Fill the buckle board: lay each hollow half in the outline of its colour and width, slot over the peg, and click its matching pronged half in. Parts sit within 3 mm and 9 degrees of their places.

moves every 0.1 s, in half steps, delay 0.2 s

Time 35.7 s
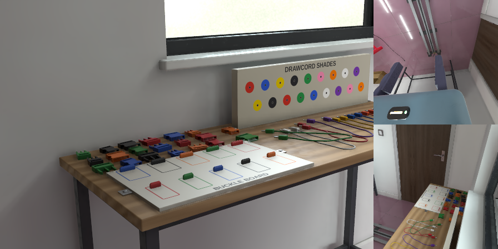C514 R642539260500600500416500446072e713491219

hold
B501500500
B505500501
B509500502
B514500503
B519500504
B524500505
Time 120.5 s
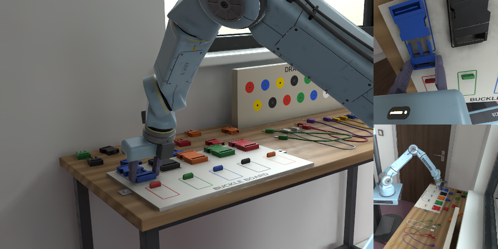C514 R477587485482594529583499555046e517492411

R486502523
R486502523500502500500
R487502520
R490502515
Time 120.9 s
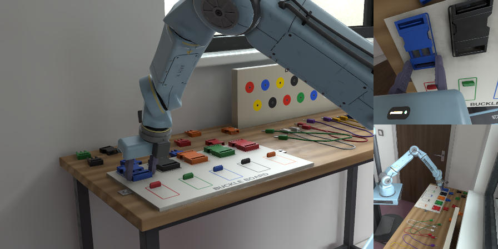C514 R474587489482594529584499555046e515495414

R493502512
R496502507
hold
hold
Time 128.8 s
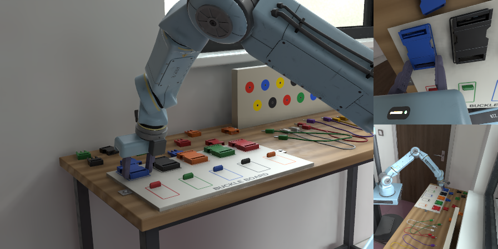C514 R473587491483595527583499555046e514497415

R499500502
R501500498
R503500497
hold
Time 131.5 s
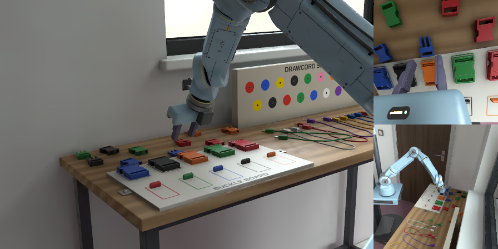C514 R502577532472586543583499556041e536486448

R558500585512498507500
R555502584511498509500
R555504584511498509500
R558504585511500509500
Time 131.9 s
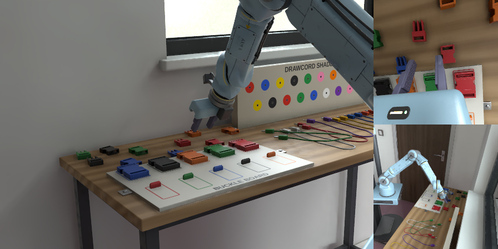C514 R514577551467580549582499557041e549487463

R555508584511500509500
R555510584512498507500
R554514580512498507500e559538560
R548518572510500507500e557540554
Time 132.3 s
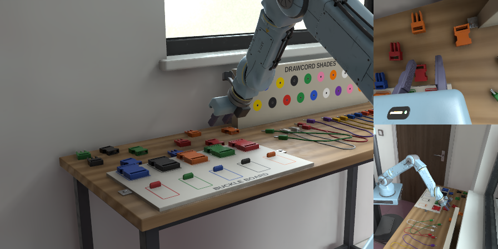C514 R527579569461574555582500558041e561494477

R533518551508500506500e540532538
R519514530506500505500e524522524
R508506512503500503500e512510511
hold
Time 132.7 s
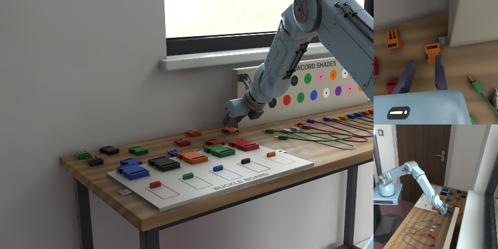C514 R535582582458569560581499558041e569500485

R498500499
hold
R500502500
R500512500
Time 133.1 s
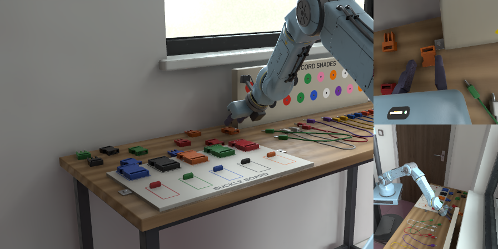C514 R536583583457567561581499558041e570501487

R500522500
R500528500
R502526499
R499518498
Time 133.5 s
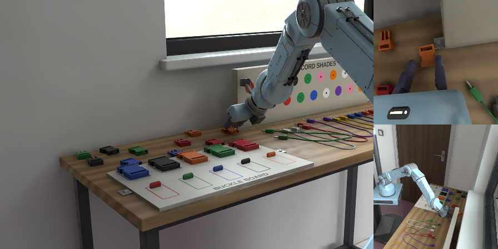C514 R536587583457567561581499558041e571503488

R497508497
hold
hold
hold
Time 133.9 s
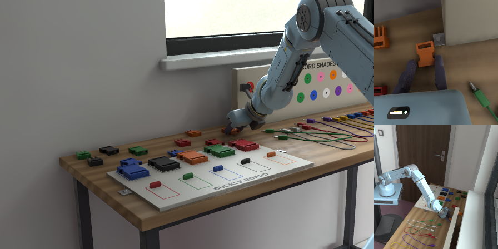C514 R536589583457567561581499558041e571504489

R498500501500500500483
hold
hold
hold
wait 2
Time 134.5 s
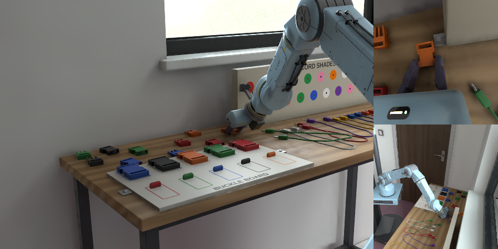C514 R536590583457567561581499558034e571504489

hold
hold
R499480498
R502462493
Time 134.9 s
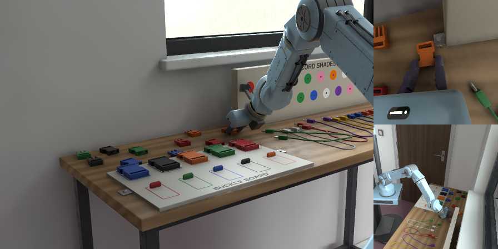C514 R536590583457567561581499558033e571504489

R508454471
R517460443
R523470421
R528484409499502498500
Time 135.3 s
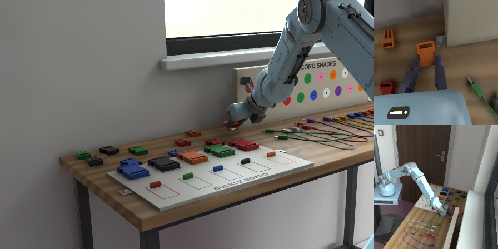C514 R537582579457567561581499558033e573495483

R529492404
R528496402
R529500404500502500500
R528502402
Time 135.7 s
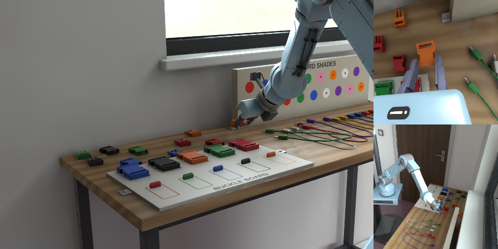C514 R542578561458567561582499557033e572485474

R529504404
R530506404498502501500
R529508404
R527510407
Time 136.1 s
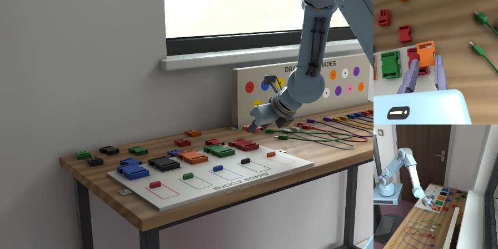C514 R549578538459567562583499556033e569475460

R524516412500502500500
R523520421
R517520443
R510514468
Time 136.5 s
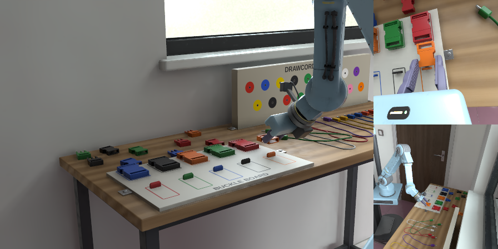C514 R555581518459567562584500555033e568471454

R504508486
hold
R500502500
hold
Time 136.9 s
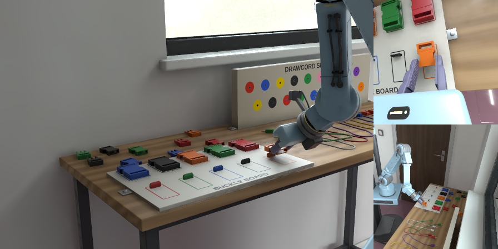C514 R557583512459567562584500555033e567471454

hold
R500504500
R501508502
R501514502
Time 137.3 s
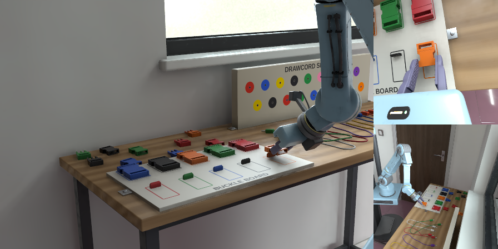C514 R557583512459567562584500555033e567472455

R500514500
R500514500
R500512500
R500508500
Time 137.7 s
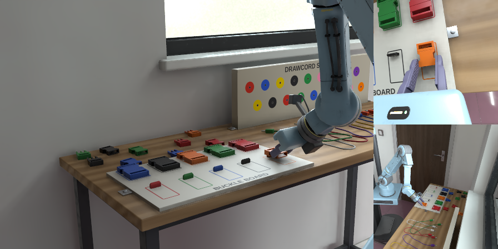C514 R557586512459567562583500555033e565474458

hold
hold
R500500500500500500500
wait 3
R500500500500500500510
R500500500500500500508
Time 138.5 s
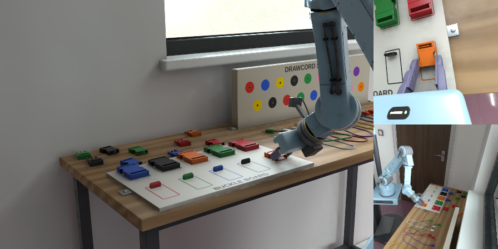C514 R557587512459567562584500555033e565475458

hold
hold
R500496500
R502484501498500499500
